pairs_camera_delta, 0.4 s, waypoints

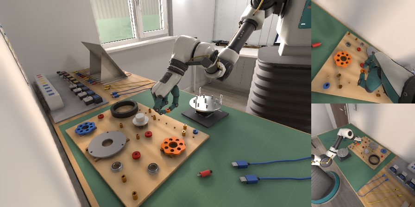R 40 32 551, 9 87 48, -82 34 -46, 5, tips 18 32 106, 18 61 108, 6 44 65, -10 42 58, -22 42 52. Base. Camera 387, -9 -87 -48

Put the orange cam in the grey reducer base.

position x=-3 y=-5 z=-7 rotation rx=+2.1 ry=+15.5 rz=+8.5 grip=-5 thumb thumb_x=+0 thumb_y=+2 thumb_z=-1 index index_x=+1 index_y=-4 index_z=-2 middle middle_x=+0 middle_y=+0 middle_z=+0 ring ring_x=+0 ring_y=+0 ring_z=+0 little little_x=+0 little_y=+0 little_z=+0 | base forward=+0 left=+0 turn_left=+0.1
